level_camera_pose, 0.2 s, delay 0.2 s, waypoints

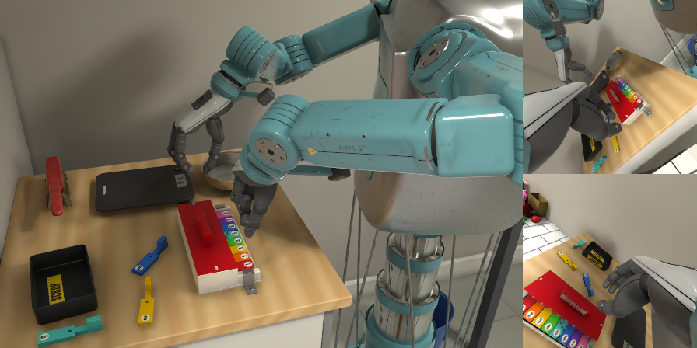R -111 452 831, 0 100 0, -96 0 -29, 24, tips 15 28 124, 23 66 125, 6 67 125. L -20 451 644, -16 99 -5, 29 0 -96, 3, tips 15 -34 124, 15 -60 126, 6 -43 74. Base. Camera 641, 0 49 87, 100 0 0
R472613458500600500404500471024t500500500i500500500m500500500 L495613411484599495529500404003t500500500i500500500m500500500 B500500500

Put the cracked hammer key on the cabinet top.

R472623458500600500404500471024 L495622411483598495529500404003t500501500m500501500 B499500500
